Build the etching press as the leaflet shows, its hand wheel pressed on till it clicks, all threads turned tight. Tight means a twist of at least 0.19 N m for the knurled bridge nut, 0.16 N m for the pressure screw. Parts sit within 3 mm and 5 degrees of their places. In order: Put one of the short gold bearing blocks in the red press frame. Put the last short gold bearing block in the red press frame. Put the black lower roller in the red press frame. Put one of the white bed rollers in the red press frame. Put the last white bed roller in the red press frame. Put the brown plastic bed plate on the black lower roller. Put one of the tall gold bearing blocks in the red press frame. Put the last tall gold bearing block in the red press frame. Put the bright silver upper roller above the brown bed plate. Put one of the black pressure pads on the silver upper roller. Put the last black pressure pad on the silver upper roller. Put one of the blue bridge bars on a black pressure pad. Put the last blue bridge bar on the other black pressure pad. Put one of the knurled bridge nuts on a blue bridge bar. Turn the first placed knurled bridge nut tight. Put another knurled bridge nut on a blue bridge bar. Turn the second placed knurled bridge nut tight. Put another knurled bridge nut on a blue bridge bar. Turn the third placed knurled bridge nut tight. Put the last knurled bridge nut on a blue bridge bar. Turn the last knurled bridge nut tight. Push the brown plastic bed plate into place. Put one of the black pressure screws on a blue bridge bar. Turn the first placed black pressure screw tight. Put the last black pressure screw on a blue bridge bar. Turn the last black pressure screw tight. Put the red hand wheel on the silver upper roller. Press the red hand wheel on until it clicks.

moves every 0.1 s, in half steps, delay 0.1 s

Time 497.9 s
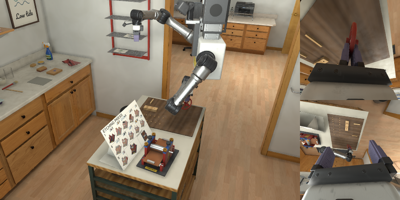C531 R479650731500600500505500600094e530619792 L579770702500600500544500410010e544739630

L415476429500488500500e471434398
L413476429500488500500
L414476427500490500500
L416476425500490500500
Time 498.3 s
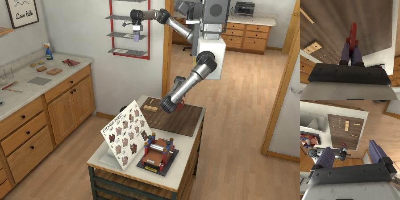C531 R478650730500600500505500600094e530619792 L561765687500600500552500415010e536724609

L422476421500488500500
L425476418499486502500
L432474412499486502500e541440410
L437474409500488500500e549442416
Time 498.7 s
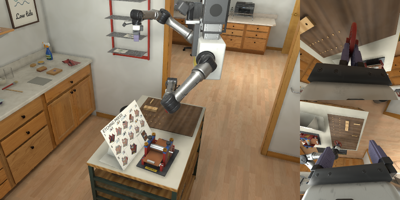C531 R478650730500600500505500600094e530619792 L544760670500600500559500419010e539709589

L445474404498488499500
L451472400497486501500
L458472398499486502500
L466472394500486500500
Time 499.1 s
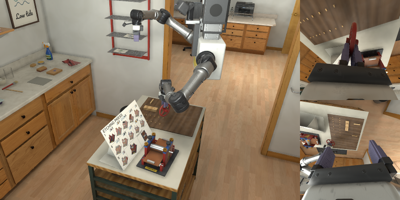C531 R478650730500600500505500600094e530619792 L532754650500600500567499425010e550696571

L475472391500486500500
L481472391500486500500
L493472389500486500500
L499472389499486502500
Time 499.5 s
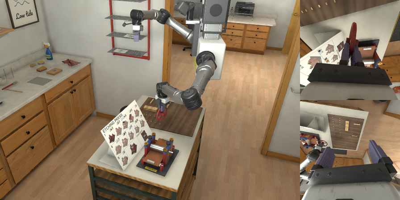C531 R478650730500600500505500600094e530619792 L527748627501600500574500433010e567683558

L508472388497486501500
L514474390498488499500
L522474391500488500500
L529476394500488500500
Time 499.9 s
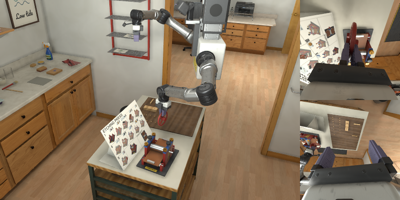C531 R478650730500600500505500600094e530619792 L528742603500600500580500440010e586671552

L536476394500488500500
L540476395500488500500e587454501
L541476396498488499500
L543478397498490499500
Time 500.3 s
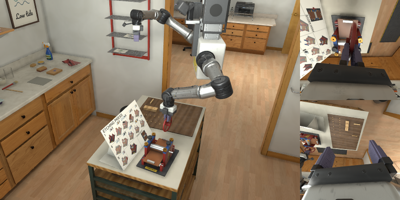C531 R478650730500600500505500600094e530619792 L535737581500600500585500448010e604659551

L543486397498490499500
L543502398500488500500
L534538417500490500500
L526572439500494500500e492512497
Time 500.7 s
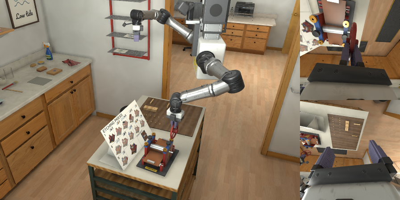C531 R479650730500600500505500600094e530619792 L544735559500600500589500455010e617652553

L513598469e471526492
L504610489e451536489
L500612500e440542489
L499604502e443540492
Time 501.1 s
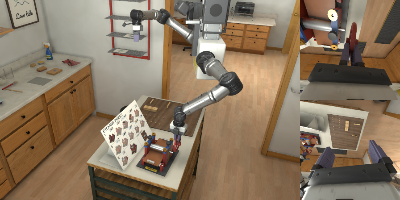C531 R478650730500600500505500600094e530619792 L548753550500600501590500457010e612656551

L499582502
L501558503
L499528502
hold
